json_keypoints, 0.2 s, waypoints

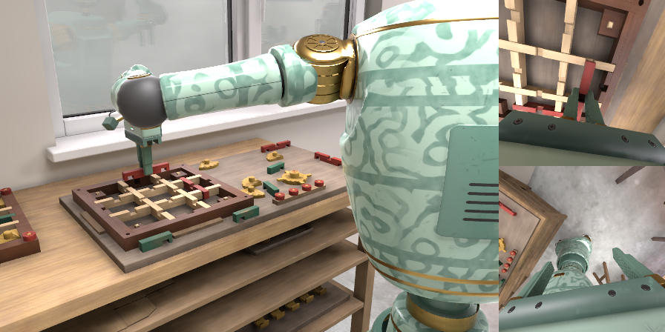R 346 -168 304, 0 -1 -100, 0 -100 1, 110. L 303 631 81, 0 -1 -100, 78 62 0, 13. Base. Camera -698 349 438, 94 2 -33, 2 -100 -1
{"right": {"points": [346.0, -166.6, 423.7, 346.2, -102.6, 303.2, 346.1, -232.6, 304.3]}, "left": {"points": [302.5, 632.5, 200.9, 315.9, 641.4, 80.8, 289.9, 620.7, 81.0]}, "base": [0.0, 0.0, 0.000]}

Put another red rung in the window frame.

{"right": {"points": [346.0, -166.7, 423.1, 346.0, -102.8, 302.5, 346.0, -232.8, 303.6]}, "left": {"points": [299.3, 639.1, 190.6, 307.1, 645.3, 70.5, 291.5, 632.4, 70.6]}}
